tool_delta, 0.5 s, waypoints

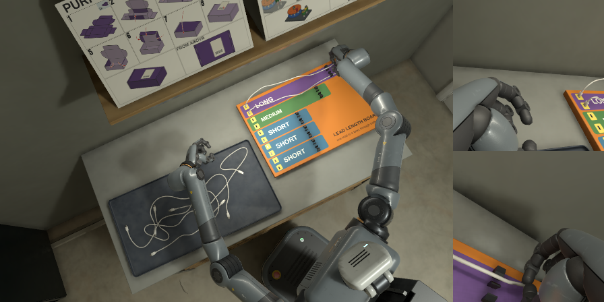R 414 1467 848, 2 100 0, -25 0 97, 0, tips 17 38 108, 24 51 109, 6 44 66, -13 42 59. L -136 1391 418, 72 64 25, 46 -17 -87, 9, tips 17 -29 108, 26 -65 109, 6 -44 75, -13 -40 67. Base. Camera 1508, -5 96 29, 100 5 0

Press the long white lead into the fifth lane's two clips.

R501505511499469500500t501505497i500496497m500501499r500500499 L500500500500500500501t500500500i500499500m500500500r500500500 B500500500
